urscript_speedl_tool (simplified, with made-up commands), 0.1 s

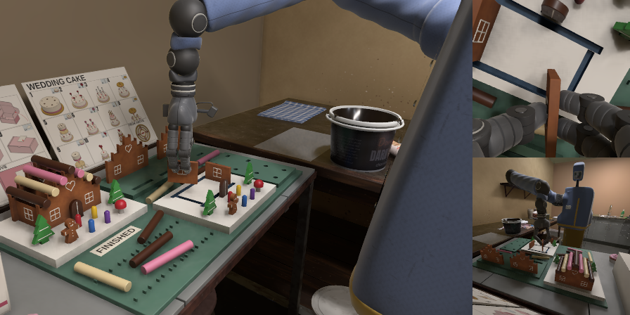R -124 393 968, -1 100 -5, -11 -5 -99, 5, tips 0 -14 176, 15 13 177, -15 14 177. Camera 503, 1 36 93, 100 -4 0

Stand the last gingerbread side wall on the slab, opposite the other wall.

speedl(in_tool([0.064, 0.088, 0.009, -0.01, -0.07, 0.76]), a=5)
rq_move(255)
set_thumb([0.000, 0.000, 0.000])
set_index([0.000, 0.000, 0.000])
set_middle([0.000, 0.000, 0.000])
